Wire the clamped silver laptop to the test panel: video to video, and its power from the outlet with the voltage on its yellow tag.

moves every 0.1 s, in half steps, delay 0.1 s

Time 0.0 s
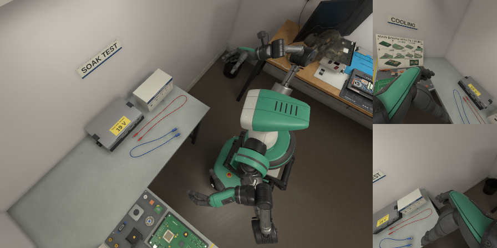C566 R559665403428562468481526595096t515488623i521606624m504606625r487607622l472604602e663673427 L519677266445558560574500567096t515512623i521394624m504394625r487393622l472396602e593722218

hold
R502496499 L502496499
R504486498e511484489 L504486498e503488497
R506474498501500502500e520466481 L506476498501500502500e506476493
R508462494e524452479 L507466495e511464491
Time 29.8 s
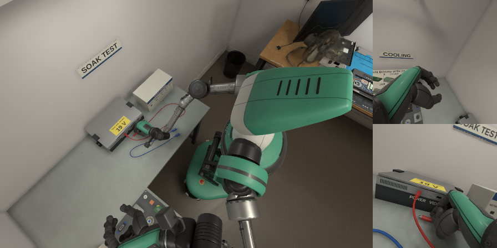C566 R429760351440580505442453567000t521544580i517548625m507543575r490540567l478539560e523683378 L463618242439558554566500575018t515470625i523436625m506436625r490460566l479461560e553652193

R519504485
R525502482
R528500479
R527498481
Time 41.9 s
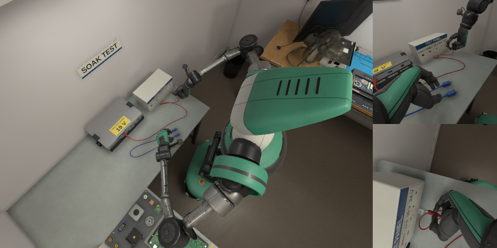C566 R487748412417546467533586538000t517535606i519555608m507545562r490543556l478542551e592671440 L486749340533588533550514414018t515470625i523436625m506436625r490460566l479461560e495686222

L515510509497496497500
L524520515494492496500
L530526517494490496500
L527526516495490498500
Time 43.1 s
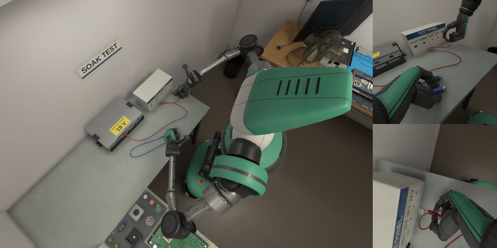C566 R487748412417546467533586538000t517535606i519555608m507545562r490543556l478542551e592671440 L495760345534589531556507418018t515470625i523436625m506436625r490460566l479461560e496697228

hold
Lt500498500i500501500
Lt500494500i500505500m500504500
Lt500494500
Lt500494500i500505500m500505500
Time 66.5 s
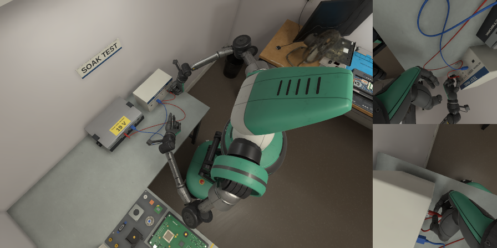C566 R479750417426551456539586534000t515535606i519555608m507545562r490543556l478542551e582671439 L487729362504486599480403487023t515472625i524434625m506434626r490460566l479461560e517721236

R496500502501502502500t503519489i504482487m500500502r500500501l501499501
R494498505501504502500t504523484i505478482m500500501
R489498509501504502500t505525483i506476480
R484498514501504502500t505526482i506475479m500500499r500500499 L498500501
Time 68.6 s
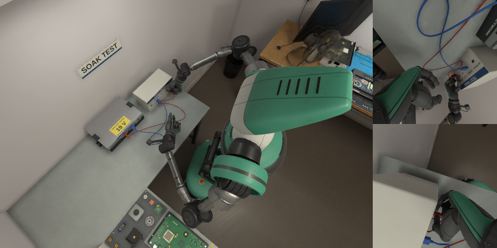C566 R477750419424550458538586533000t511536605i519557608m507545563r490543556l478542551e581672439 L487729363504486599480403487023t515472625i524434625m506434626r490460566l479461560e517721236

R515500485499494498500t501494500i499506499m500500502r500499502l500499501
R516498486501494497500t504492501i498508499m500499506r500497503
Rt505496501m500498507r500498506l501498505
R504500498500500500500t505499501i500503500m500499507r500499504l500499504
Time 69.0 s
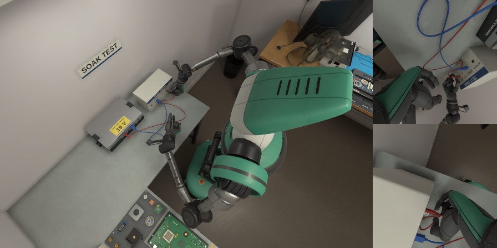C566 R480750415426551456539586534010t513529605i518564607m507544567r490541558l478541552e583671439 L487729362504486599480403487023t515472625i524434625m506434626r490460566l479461560e517721236

Ri500500501m500500505r500500503l501499506
Rm500500504r500500502l500499504
Rt501502500i500498500r500500504l501499504
Rt501505500i501495500r500500504
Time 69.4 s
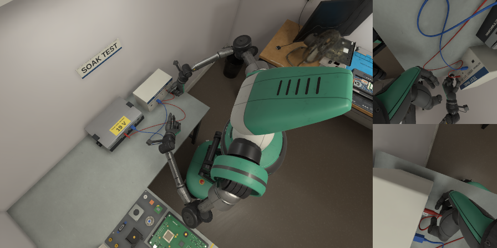C566 R480750415426551456539586534010t517529606i518565608m507543573r490540563l479539558e583671439 L487729362504486599480403487023t515472625i524434625m506434626r490460566l479461560e517721236

hold
Ri500495500
Ri500495500
Rt500501500i500495500
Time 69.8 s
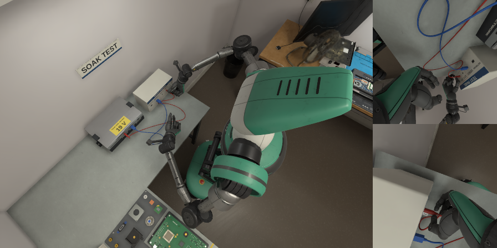C566 R480750415426551456539586534003t518534606i518560608m507543574r490540566l479539560e583671439 L487729362504486599480403487023t515472625i524434625m506434626r490460566l479461560e517721236

Rt500502500i501495500
Rt500503500i501495500
Rt500503500i500500499
Rt501504497i501495496m499500499r500500499l500500499
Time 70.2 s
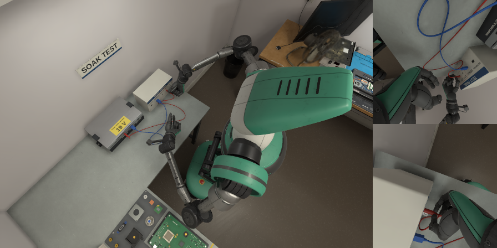C566 R480750415426551456539586534000t518535607i519555609m507543574r490540566l479539560e583671439 L487729362504486599480403487023t515472625i524434625m506434626r490460566l479461560e517721236

Rt501510494i502489493m500500497r500500497l500500497
Rt502515490i503484490
Rt502513492i503487492m500500497r500500497l501500497
Rt501510495i501490495m500500497r500500497l501501497
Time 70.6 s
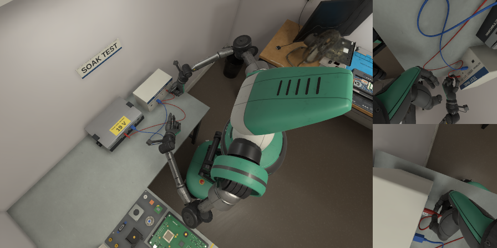C566 R480750415426551456539586534000t517536606i519554607m507543571r490540564l479539557e583671439 L487729362504486599480403487023t515472625i524434625m506434626r490460566l479461560e517721236

R500498500t501508496i501492496m500500497r500500497
Rt501509495i501491495m500500497r500500497l500500498
Rt501512494i499488493m500500497r500500497l500500498
Rt502509495i502491495m500500497l500500498
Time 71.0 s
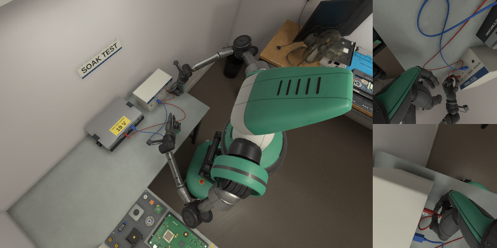C566 R480750415426551456539586534000t517536606i519553608m507543567r490540560l479540554e583671439 L487729362504486599480403487023t515472625i524434625m506434626r490460566l479461560e517721236

Rt502510495i502490495m500500497r500501498l500501498
R496500502t502513493i502488492m500501498
R495500504501500502500t503515491i503486491m500501498l500501499
R492500508502500504500t504518489i504484488r499501499l500501499
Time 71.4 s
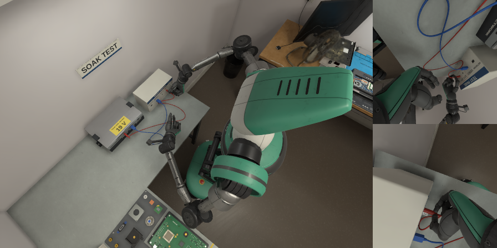C566 R480750415426551456538586534000t516537606i519553608m507544564r491541558l479540552e583671439 L487729362504486599480403487023t515472625i524434625m506434626r490460566l479461560e517721236

R486498513t504520487i504481486m500501499
R482496514501500502500t505522485i505479484r499501499l500501499
R481496517t506524483i506477482r500501499
R480496518t506526480i506475479r500502499
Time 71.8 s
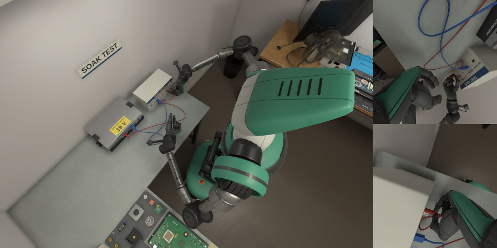C566 R480750415426550456538586534000t516538606i519553607m507545563r490542557l478542551e583672439 L488729362504485599480403487023t515472625i524434625m506434626r490460566l479461560e517721236

hold
hold
R491498509t506523483i506478482m500500501r500500501l500500501
R500498500500500500500t504512492i502490492m500500502r500499502l500500503
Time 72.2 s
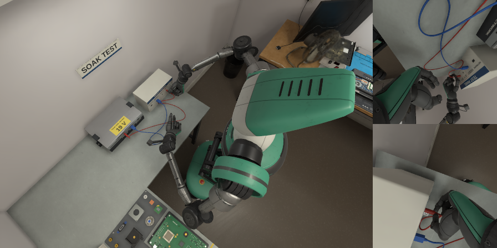C566 R480750415426550456538586534000t515538606i519553607m507545563r490543556l478542551e582672439 L488729362504485599480403486023t515472625i524434625m506434626r490460566l479461560e517721236

R500500500t502497499i499505499m500500506r500499505l501498506
R500498500t501491502i498511500m500499507r500498505l501498505
R503498501t501490503i498512501m500500506r500499504l500499503
R507500497499498498500t501491502i498509501m500500504l500500502
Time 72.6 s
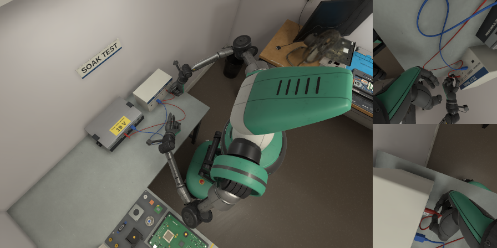C566 R480749415425550456538586534005t517533606i518560607m507544569r490541561l479540556e583672439 L487729363504486599480403487023t515472625i524434625m506434626r490460566l479461560e517721236

R506500495t501497500i500503501r500500502l500500502
Rt500501499i500499500m500499503r500500502
Rr500500502
Rr500500502l500500501
Rt500502500i500497500r500499502l501499501
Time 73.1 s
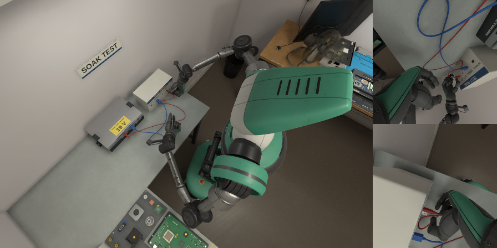C566 R481750415426551455538586534010t517529607i518565608m507543574r490541565l478540559e584672439 L487729362504486599480403487023t515472625i524434625m506434626r490460566l479461560e517721236

Rt500504500i500495500
hold
Rt500503500i501495500
Rt500502500i501495500
Rt500502500i501495500
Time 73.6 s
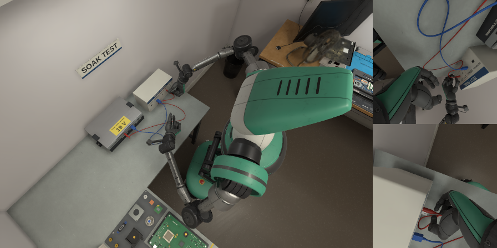C566 R481750415426551455538586534003t517533607i518559608m507543574r490540566l479539559e584672439 L487729362504486599480403487023t515472625i524434625m506434626r490460566l479461560e517721236

Rt500502500i500495500
Rt500503500i500495500
Rt500503500i500501500
Rt500499499i500499499
Rt501506496i502492496m500500499r500500499l500500499
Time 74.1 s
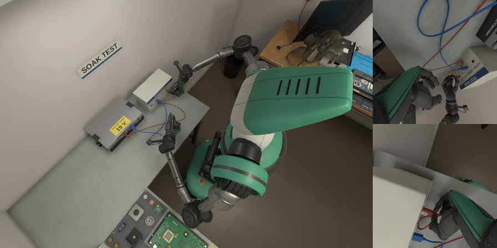C566 R481750415426551455538586534000t517536607i519554609m507543574r490540566l479539559e584672439 L487729363504486599480403487023t515472625i524434625m506434626r490460566l479461560e517721236

Rt502513492i503485491m500500497r500500497l500500497
Rt503518489i504482487
Ri503483488m500500497r500500497
Rt502517489m500500497r500500497l501501497
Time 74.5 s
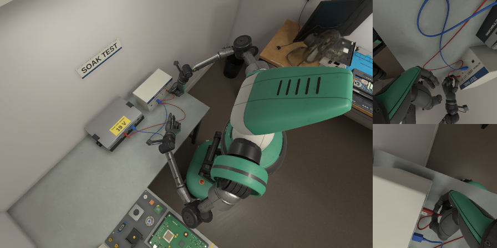C566 R481750415426551455538586534000t518537605i519552607m507543572r490540563l479539557e584672439 L487729362504486599480403487023t515472625i524434625m506434626r490460566l479461560e517721236

Ri504483488m500500497
Rm500500497r500500497
Rt503520486i504480485m500500497r500501497l500500498
R499498503499498498500t504525482i506477481m500500497l500500498
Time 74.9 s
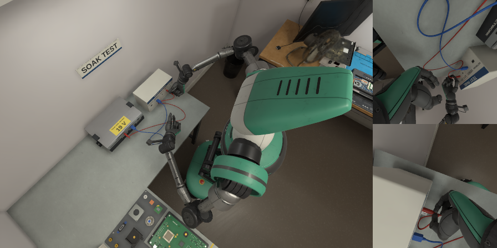C566 R481750415426551455538586534000t518538605i519552607m507544569r490540561l479540554e584672439 L487729362504486599480403487023t515472625i524434625m506434626r490460566l479461560e517721236

R496498506497496497500t504525481i506476480m500500497r500501498
R489496509497494497500m500500497r499501498l500501498
R486496513t505525481m500501498
R483496516500498500500
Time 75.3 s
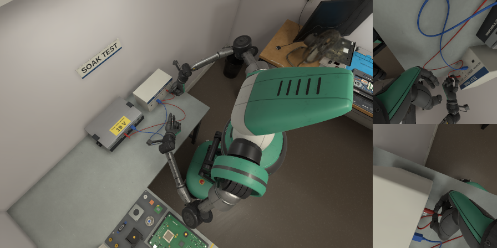C566 R481750415428551453539586533000t517538605i519552607m507544565r490541558l479540552e583672439 L487729362504485599480403487023t515472625i524434625m506434626r490460566l479461560e517721236

R481494517i506475479m500501499r500501499l500501499
hold
R481494517501500502500
hold
hold
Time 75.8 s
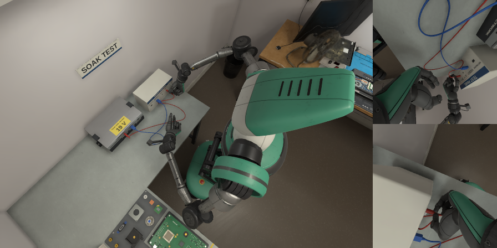C566 R480750415430552451540585533000t516539605i519553608m507545563r490542556l478542551e582672439 L488729362504485599480403486023t515472625i524434625m506434626r490460566l479461560e517721236

R481496517
R480496518
R478496519
R476498520
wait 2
R479496516
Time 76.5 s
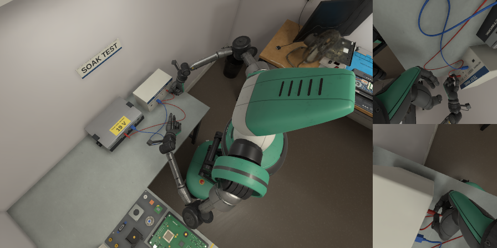C566 R480750415430552451540585533000t514539604i519553608m507545563r490542556l478542551e581672439 L488729362504485599480403486023t515472625i524434625m506434626r490460566l479461560e517721236

hold
R481496515t508524483r500501500
R491498509501500502500t506517490i504482486m500499503r500500502l500499501
R498498501500500500500t505503499i501498496m499499506r500498506l501499503
R499498498t504491502i499511499m500497508l501498507
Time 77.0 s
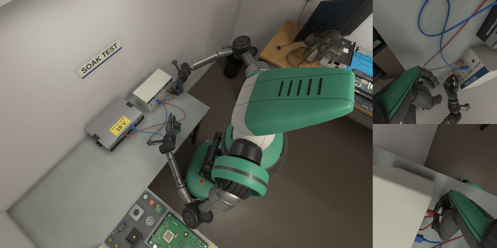C566 R480750415429552452540585533000t514539605i519553608m507544564r490542557l478541551e582672439 L487729362504485599480403487023t515472625i524434625m506434626r490460566l479461560e517721236

R498498501t503488503i498513500m500499506r500499507l501499505
R504496505t503487503i498513501
R511492506t501494501i499505501m500501504r500500504l500500502
R521484508t500499499
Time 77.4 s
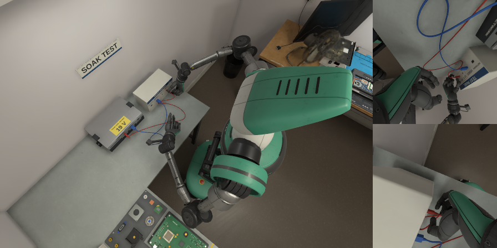C566 R481749416429552452540585533013t518527608i517567608m507543571r490541565l479540557e582672439 L487729363504486599480403487023t515472625i524434625m506434626r490460566l479461560e517721236

R530476504t499502499i500498500l500500502
R542462497
R551448486502500499500
R557434470505500496500l500499501
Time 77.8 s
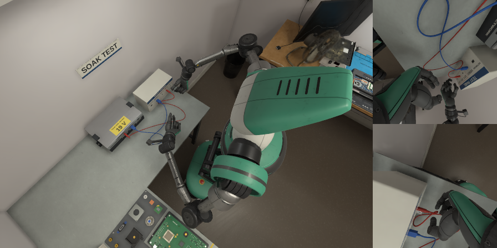C566 R488743416429552452540585533012t517528607i517566608m507543574r490540566l479540559e590670440 L487729363504486599480403487023t515472625i524434625m506434626r490460566l479461560e517721236

R555424462508500492500
R547424464511500491500
R538434468511498491500
R524450476508498494500
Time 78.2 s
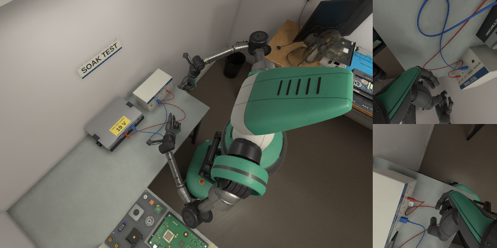C566 R500727409432559456545581539011t517528607i517566608m507543574r490540566l478539560e601665440 L487729362504485599480403487023t515472625i524434625m506434626r490460566l479461560e517721236

R515468485505500496500
R508486492503500497500
hold
R500498500
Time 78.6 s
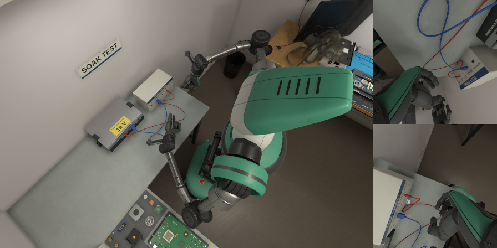C566 R503722406434563458547578542011t517528607i517566608m507543574r490540566l478539560e602664440 L487729362504486599480403487023t515472625i524434625m506434626r490460566l479461560e517721236

hold
hold
hold
hold
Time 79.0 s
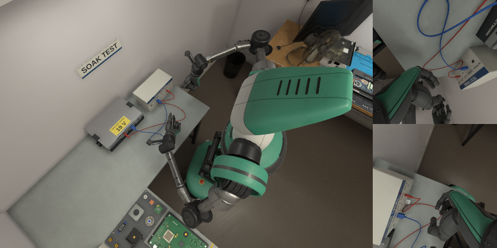C566 R503722406434563458547578542011t517528607i517566608m507543574r490540566l478539560e602664440 L487729362504486599480403487023t515472625i524434625m506434626r490460566l479461560e517721236

hold
hold
hold
hold
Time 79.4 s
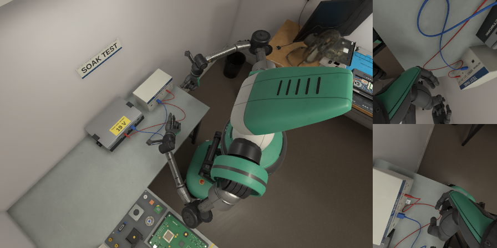C566 R503722406434563458547578542011t517528607i517566608m507543574r490540566l478539560e602664440 L487729362504486599480403487023t515472625i524434625m506434626r490460566l479461560e517721236

done
